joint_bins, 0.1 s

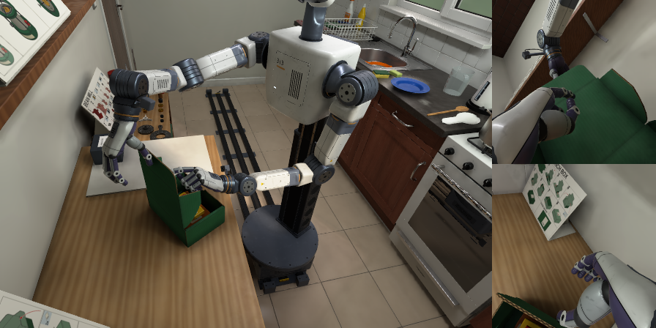R joints 81 3 -54 48 56 -81 35, 719 17 1135, -23 22 -95, 97 14 -20, 67, tips 15 6 124, 21 88 126, 4 88 125, -13 88 122, -27 88 109. L joints 2 -6 -15 96 -31 10 20, 611 24 1006, 91 -24 -33, -29 19 -94, 0, tips 33 -78 94, 29 -110 122, 5 -40 64, -10 -38 59, -22 -37 54. Torso joints 780. Base. Camera 886 635 1654, -52 -57 -64, -77 64 5

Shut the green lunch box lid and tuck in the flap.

124 134 128 144 125 127 136 178 128 128 128 128 128 128 128 128 128 128 128 128 128 128 128 128 128 128 128 128 128 128 0 128 128 128 128 128 128 128 128 128 128 128 128 128 128 128 128 128 128 128
